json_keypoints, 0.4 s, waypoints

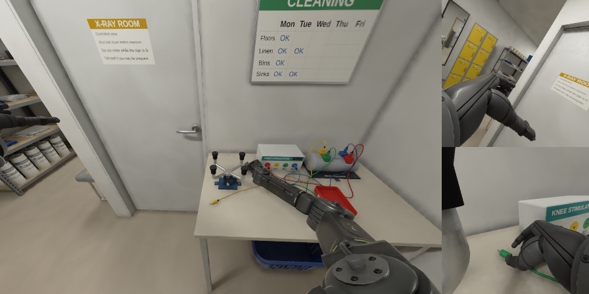R 651 -506 31, 75 11 -65, 32 -93 21, 9, tips 13 24 104, 13 54 105, 5 36 62, -9 34 55, -18 33 50. L 578 175 493, 86 -48 -18, -51 -83 -23, 81, tips 13 10 103, 18 -89 104, 3 -89 105, -11 -90 102, -24 -88 86. Base. Head -28 33. Camera 132 -43 604, 74 -39 -55, -47 -88 0
{"right": {"points": [561.2, -518.7, 109.5, 646.3, -492.2, 27.9, 655.5, -518.9, 33.9], "thumb": [13.0, 23.5, 104.0], "index": [12.9, 53.8, 105.0], "middle": [5.2, 36.2, 62.0], "ring": [-8.7, 33.6, 55.1], "little": [-18.3, 33.1, 49.6]}, "left": {"points": [475.5, 232.2, 515.2, 552.7, 132.9, 482.1, 604.2, 216.3, 504.9], "thumb": [12.7, 10.3, 103.3], "index": [17.7, -89.0, 104.3], "middle": [3.3, -89.5, 105.3], "ring": [-10.5, -90.1, 102.1], "little": [-23.6, -87.9, 85.7]}, "base": [0.0, 0.0, 0.000], "head": [-0.488, 0.575]}

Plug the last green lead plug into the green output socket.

{"right": {"points": [576.7, -518.3, 89.7, 661.5, -491.0, 7.9, 671.3, -519.6, 14.3], "thumb": [12.9, 22.7, 103.9], "index": [12.9, 55.7, 105.0], "middle": [5.0, 37.1, 62.1], "ring": [-8.7, 33.7, 55.8], "little": [-17.3, 33.1, 50.5]}, "left": {"points": [476.0, 232.5, 514.9, 553.2, 133.1, 481.9, 604.7, 216.5, 504.7]}, "head": [-0.485, 0.578]}
